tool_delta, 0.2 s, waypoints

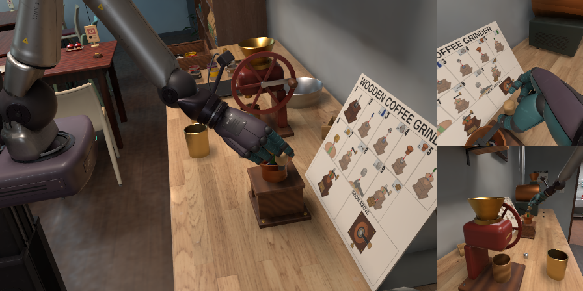R 71 432 782, 59 73 35, 50 0 -87, 29, tips 15 16 125, 15 78 125, 6 44 74, -10 41 66, -21 39 60. Base. Camera 1555, -6 47 88, 99 12 0

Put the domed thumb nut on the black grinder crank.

R513471443500500500499t500499500i500500500m500500500r500500500l500500500 B500500500
